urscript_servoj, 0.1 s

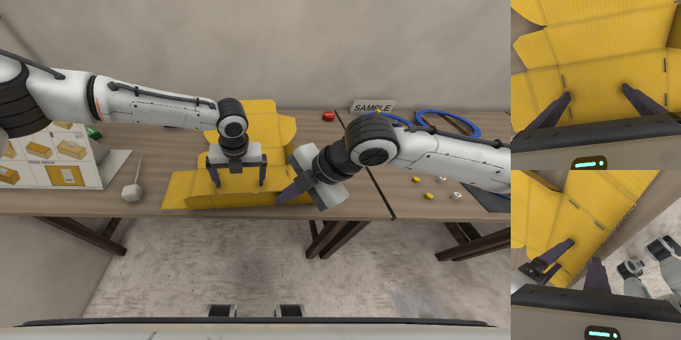R joints 75 48 -78 127 78 -72 136, 388 -69 845, 16 39 -91, -81 -46 -35, 0. L joints 101 17 -113 94 92 -69 79, 481 51 796, 13 1 -99, 5 -100 0, 127. Torso joints 275. Base. Head 0 49. Camera 146 0 1241, 66 0 -75, 0 -100 0
servoj([1.3094, 0.8341, -1.3609, 2.2207, 1.3589, -1.2574, 2.3751]) # right
rq_move(255) # right
servoj([1.7624, 0.2991, -1.9637, 1.6383, 1.6094, -1.2016, 1.3731]) # left
rq_move(1) # left
set_torso([0.275])
set_base([0.000, 0.000, 0.0000])
set_head([0.0001, 0.8543])

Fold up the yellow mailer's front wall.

servoj([1.2348, 0.9672, -1.3116, 2.2013, 1.4143, -1.1326, 2.3409]) # right
servoj([1.7420, 0.2900, -1.9830, 1.6319, 1.5965, -1.1946, 1.3652]) # left
rq_move(0) # left
set_torso([0.274])
set_base([0.000, 0.000, -0.0001])
